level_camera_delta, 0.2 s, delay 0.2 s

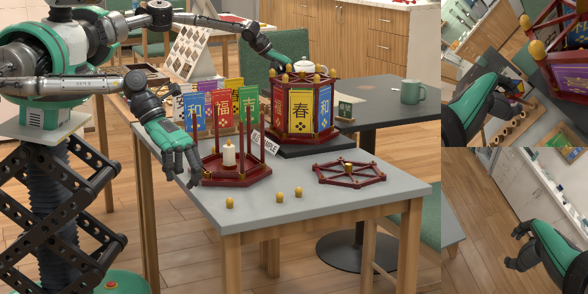R -99 484 1242, 1 100 -1, 77 -2 -64, 50, tips 15 14 124, 24 79 125, 6 80 125, -10 40 66, -22 39 59. L 200 494 2128, 0 100 0, -100 0 -10, 24, tips 15 -27 124, 24 -67 125, 6 -66 125, -10 -40 66, -21 -40 60. Base. Camera 1398, -1 32 95, 100 3 0

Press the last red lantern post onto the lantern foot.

R500500500500500500501t500499500i500500500m500501500r500500500l500500500 L499540500t501500500i500500500m500500500r500500500l500500500 B500500500
